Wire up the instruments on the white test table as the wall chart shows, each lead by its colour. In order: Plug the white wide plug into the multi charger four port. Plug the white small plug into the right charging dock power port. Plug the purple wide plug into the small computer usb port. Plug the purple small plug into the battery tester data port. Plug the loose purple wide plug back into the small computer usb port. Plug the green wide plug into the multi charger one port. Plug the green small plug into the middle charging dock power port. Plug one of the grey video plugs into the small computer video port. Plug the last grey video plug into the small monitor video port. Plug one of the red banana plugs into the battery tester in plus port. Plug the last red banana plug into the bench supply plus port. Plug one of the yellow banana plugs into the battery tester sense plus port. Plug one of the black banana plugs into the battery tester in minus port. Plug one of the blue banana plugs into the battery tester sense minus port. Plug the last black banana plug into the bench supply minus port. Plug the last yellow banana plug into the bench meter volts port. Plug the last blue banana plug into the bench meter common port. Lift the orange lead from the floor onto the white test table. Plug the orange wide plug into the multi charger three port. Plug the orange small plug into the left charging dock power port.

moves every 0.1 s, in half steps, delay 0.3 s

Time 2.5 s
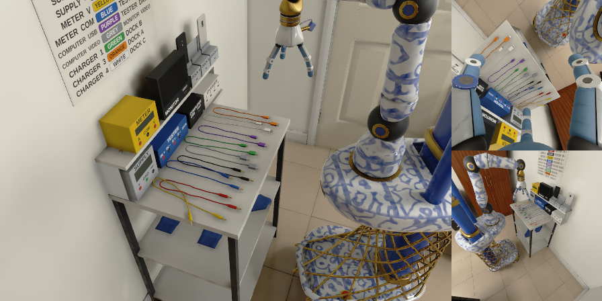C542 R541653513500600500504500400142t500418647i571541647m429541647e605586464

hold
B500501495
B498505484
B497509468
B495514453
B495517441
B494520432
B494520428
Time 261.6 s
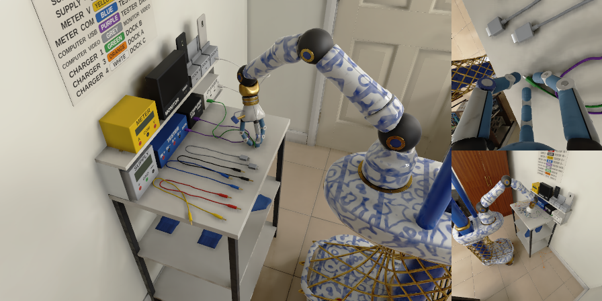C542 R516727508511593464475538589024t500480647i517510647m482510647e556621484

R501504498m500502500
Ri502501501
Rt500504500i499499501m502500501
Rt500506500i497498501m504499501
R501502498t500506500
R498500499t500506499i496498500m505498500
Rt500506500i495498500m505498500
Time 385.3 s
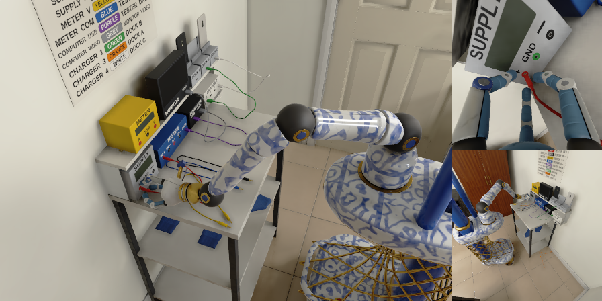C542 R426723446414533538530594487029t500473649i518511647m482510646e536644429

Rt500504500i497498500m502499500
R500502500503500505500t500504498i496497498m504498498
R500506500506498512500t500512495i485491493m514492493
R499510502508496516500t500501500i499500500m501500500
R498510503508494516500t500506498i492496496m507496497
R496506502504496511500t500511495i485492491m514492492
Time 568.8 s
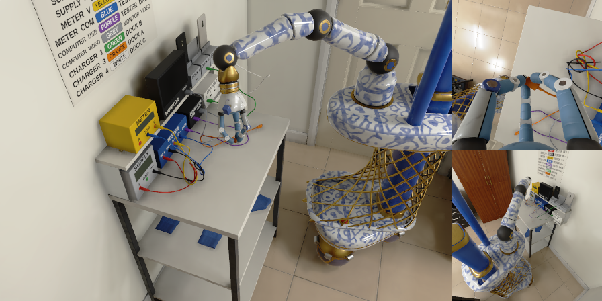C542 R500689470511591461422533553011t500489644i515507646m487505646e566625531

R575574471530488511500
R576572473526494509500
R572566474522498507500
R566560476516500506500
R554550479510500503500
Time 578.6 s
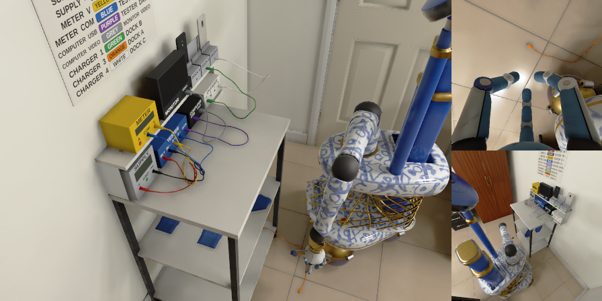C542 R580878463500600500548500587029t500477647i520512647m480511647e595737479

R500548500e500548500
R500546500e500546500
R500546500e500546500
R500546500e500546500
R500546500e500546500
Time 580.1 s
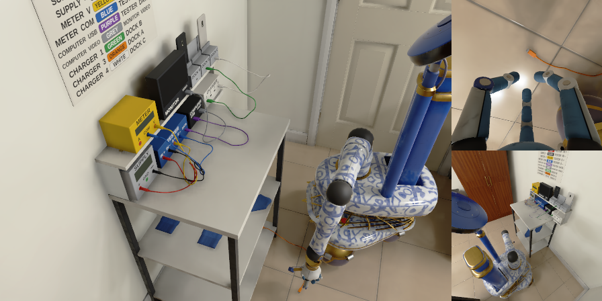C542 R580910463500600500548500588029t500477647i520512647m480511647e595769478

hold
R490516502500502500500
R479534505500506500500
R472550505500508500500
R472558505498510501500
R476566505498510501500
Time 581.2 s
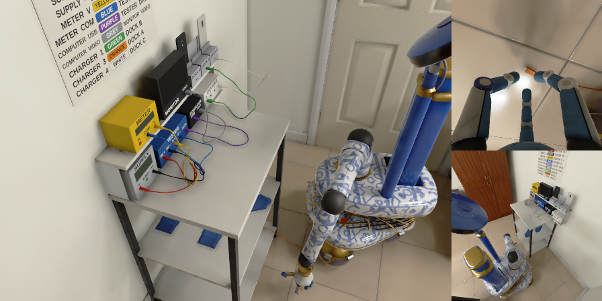C542 R573928464501600500556499583029t500477647i520512647m480511647e593788482

R499508498
hold
hold
Rt500503500i497498500m503498500
Rt500505500i495497500m505497500
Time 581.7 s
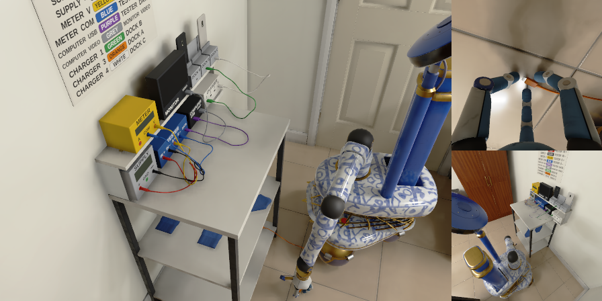C542 R572935465500600500557500582029t500477647i520512647m480511647e594796484

Rt500505500
Rt500505500i495497500m505497500
Rt500505500i495497500m505497500
Rt500505500i495497500m505497500
Rt500505500i495497499m505497499
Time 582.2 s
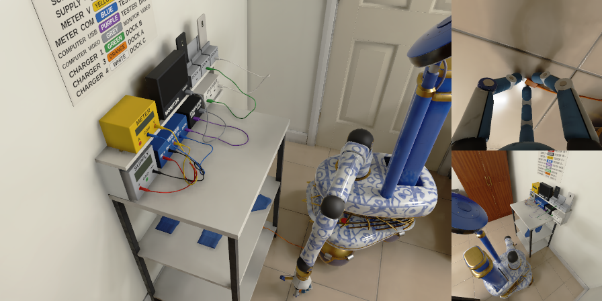C542 R572935465500600500557500582021t500482647i516509647m484509647e594796484

Rt500505500i499499499m501499499
R500502500t500501499i496498498m504498498
Rt500503498i492496496m508496496
Rt500504497i491495495m509495495
hold
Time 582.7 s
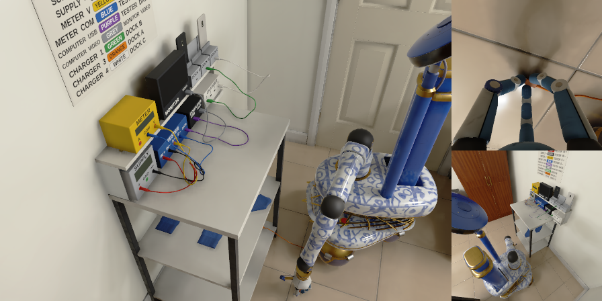C542 R572935465500600500557500582010t500490647i512507647m487507647e594796484

Rt500502499
Rm508497497
Ri492497497
hold
hold
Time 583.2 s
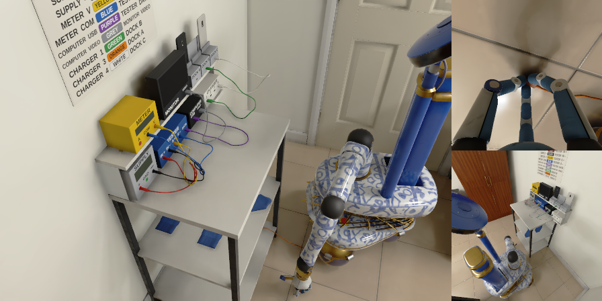C542 R572935465500600500557500582007t500491645i511505646m488505646e594796484

R500496500
R500488500
R501478502
R500466503i493498497m507498497
R498452504
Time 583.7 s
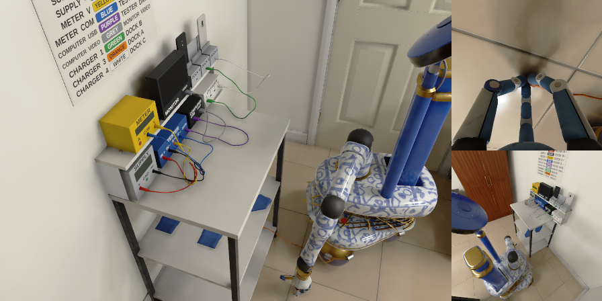C542 R572934465500600500557500582004t500492645i510504646m490504646e594796484

R499454506
R501474504
hold
hold
hold
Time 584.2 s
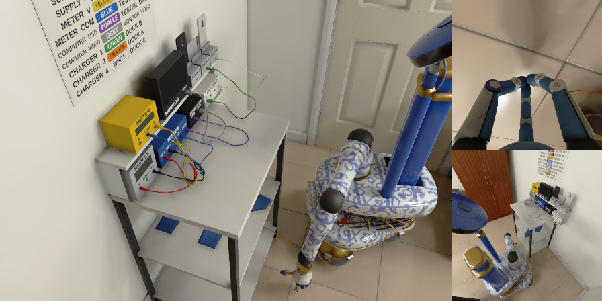C542 R572925466500600499556501583003t500492645i510503646m490504646e591785482

R499458508
R497416517
R495398521
R496402525
R496400525
R496400525500500500500
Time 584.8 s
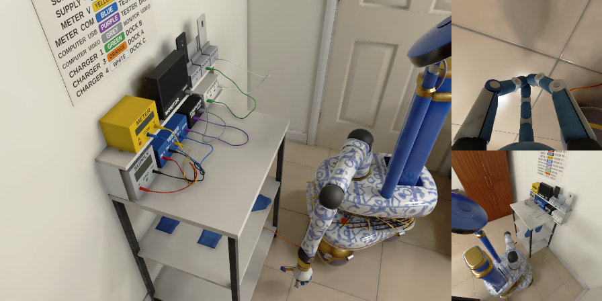C542 R572916467500600499556501583003t500492645i510503646m490504646e589775482

R495402528497498502500
R495402528492498503500
R494402526492498503500
R493402525492496503500
R493402525492496506500
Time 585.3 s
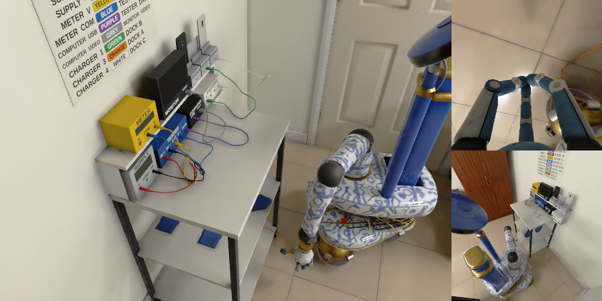C542 R570890474498600497556503583003t500492645i510503646m490504646e585749488

R493402525492496506500
R493400522492498503500
R493400522492498503500
R492402520491496504500
R493402517491496504500
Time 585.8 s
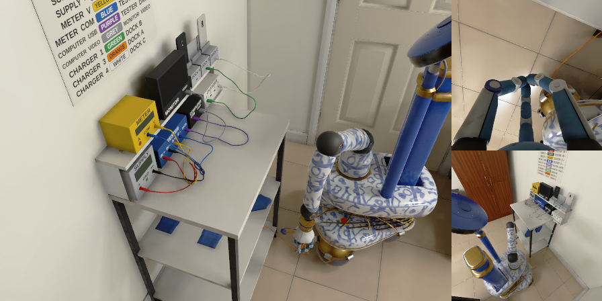C542 R568865480493599489553513584003t500492645i510503646m490504646e585724503

R493400517491498504500
R493400515493498505500
R492400513493496505500e566440566
R494400509491496504500e564448570
R492400510491498504500
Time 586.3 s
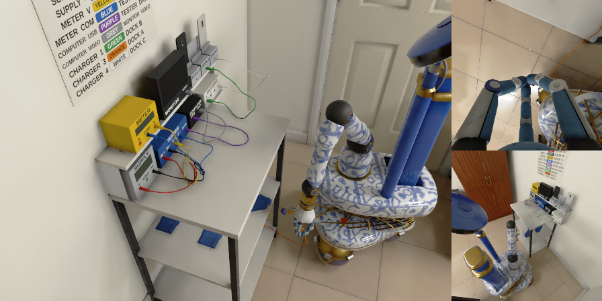C542 R566839484489597480550523584003t500492645i510503646m490504646e595703521

R495400506491496504500
R493400505491496504500
R494402502491496504500
R496408501493498505500
R497418500493498505500
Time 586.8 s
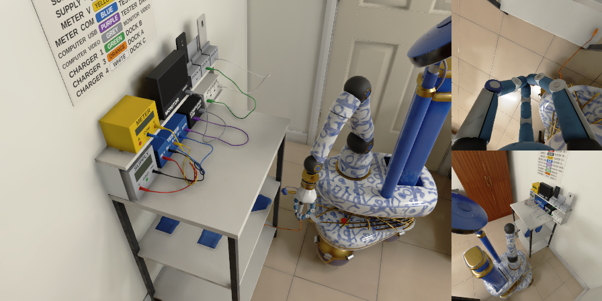C542 R564815487486595473546531583003t500492645i510503646m490504646e613689537

R498430497494498502500
R499442496494498502500
R498454494
R499464496497498502500
R500476497
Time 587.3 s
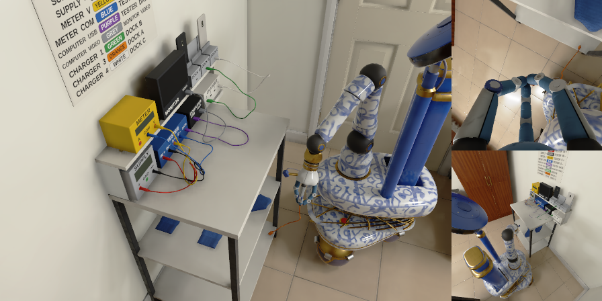C542 R563789487482592465542539582003t500492645i510503646m490504646e629685549

R500484497
hold
R500498500
hold
hold
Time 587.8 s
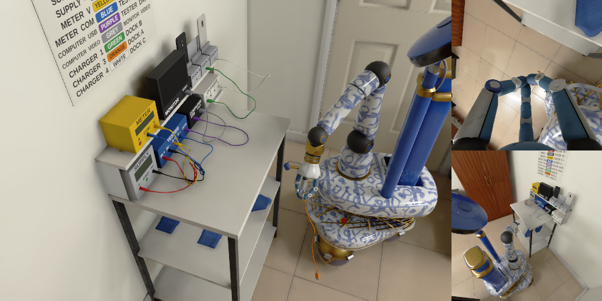C542 R563781486481591463541542581003t500492645i510503646m490504646e633685552

hold
hold
hold
hold
hold
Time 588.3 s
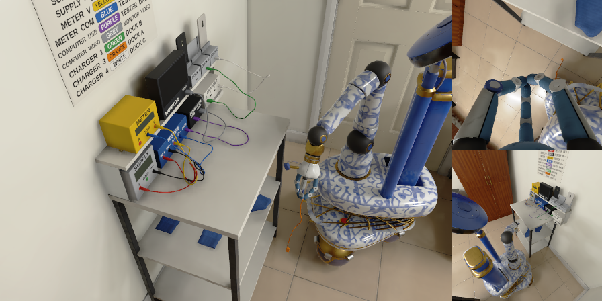C542 R563780486481591463541542581003t500492645i510503646m490504646e633685552

hold
hold
hold
hold
hold
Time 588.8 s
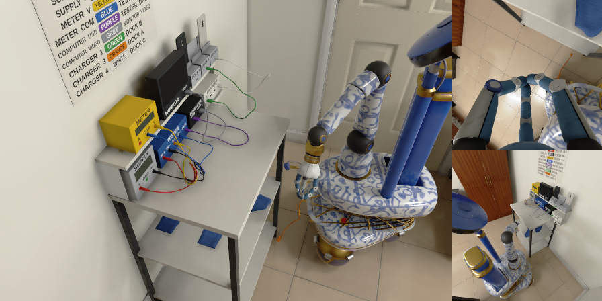C542 R563780486481591463541542581003t500492645i510503646m490504646e633685552

hold
hold
hold
hold
hold
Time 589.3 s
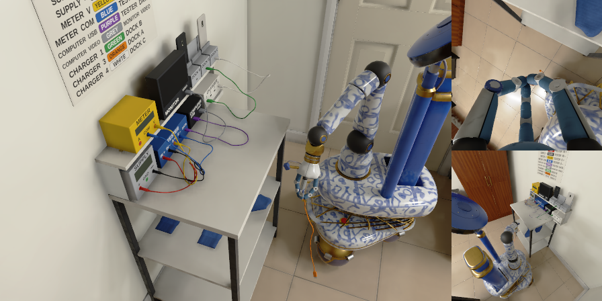C542 R563780486481591463541542581003t500492645i510503646m490504646e633685552

hold
hold
hold
hold
hold
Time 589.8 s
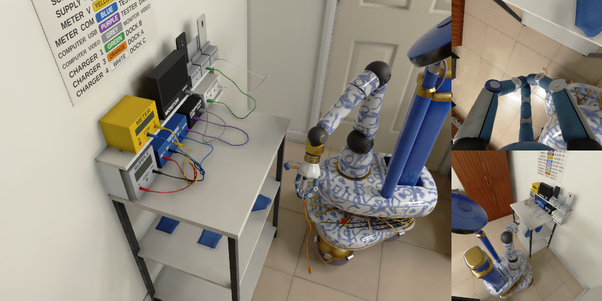C542 R563780486481591463541542581003t500492645i510503646m490504646e633685552

hold
hold
hold
hold
hold
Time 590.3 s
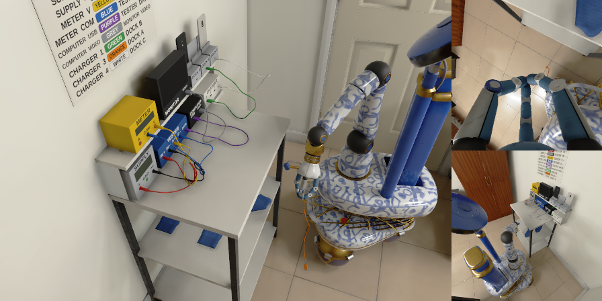C542 R563780486481591463541542581003t500492645i510503646m490504646e633685552

hold
hold
hold
hold
hold
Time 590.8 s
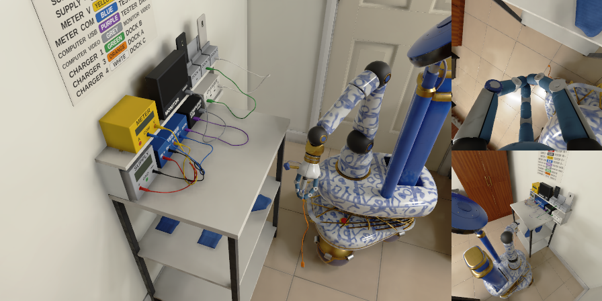C542 R563780486481591463541542581003t500492645i510503646m490504646e633685552

hold
hold
hold
hold
hold
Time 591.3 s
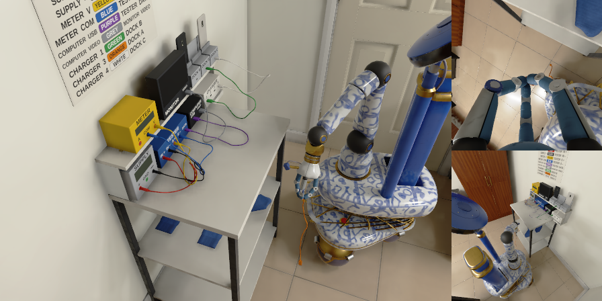C542 R563780486481591463541542581003t500492645i510503646m490504646e633685552

hold
hold
hold
hold
hold
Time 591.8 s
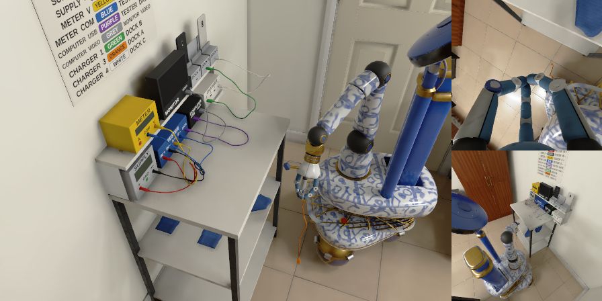C542 R563780486481591463541542581003t500492645i510503646m490504646e633685552

hold
hold
hold
hold
hold
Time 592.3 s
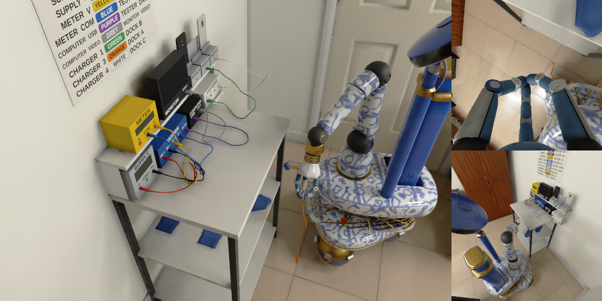C542 R563780486481591463541542581003t500492645i510503646m490504646e633685552

hold
hold
hold
hold
R500498500
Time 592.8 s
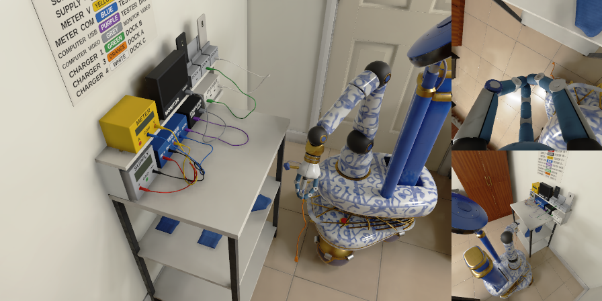C542 R563780486481591463541542581003t500492645i510503646m490504646e633685552

R500494500
R500486500e500486500
R500480500e500476500
R500474500e499470498
R500468500e500468500
